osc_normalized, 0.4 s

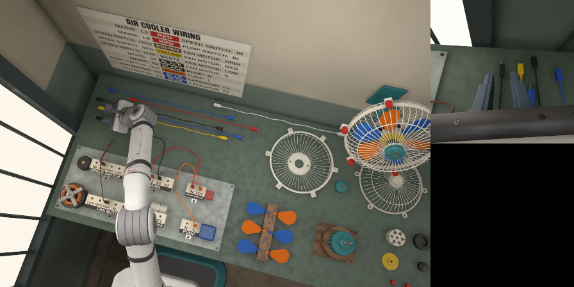R 682 377 89, 6 79 -61, 99 5 16, 22. Base. Camera 359 -116 1255, 26 6 -96, 24 -97 0

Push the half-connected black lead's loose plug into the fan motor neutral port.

[0.024, 0.080, -0.245, 0.145, 0.205, -0.072, 0.61, 0.000, 0.000, 0.000]
